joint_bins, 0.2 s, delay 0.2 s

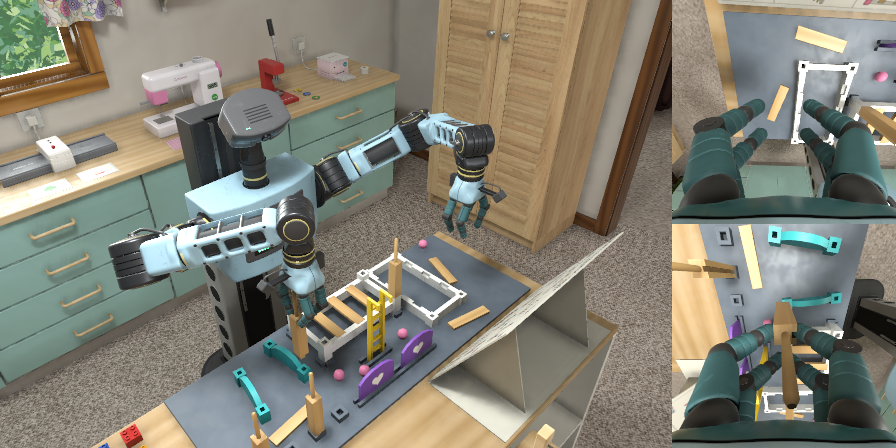R joints 130 38 -102 91 -59 103 53, 450 -166 199, 1 -1 -100, -100 1 -1, 15, tips 19 -15 130, 19 16 131, -19 5 131, -19 -5 131. L joints 133 49 -111 81 -64 107 -57, 485 296 201, 0 0 -100, 3 -100 0, 39, tips 19 28 131, 19 -27 131, -19 -27 131, -19 27 131. Torso joints 445. Base. Camera 1069 -591 923, -63 53 -57, 66 75 -4

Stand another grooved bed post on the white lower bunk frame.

127 124 129 127 128 126 131 1 128 128 128 128 128 128 128 128 128 128 128 128 128 128 128 128 128 128 128 89 128 128 128 128 128 128 128 128 128 128 128 128 128 128 128 128
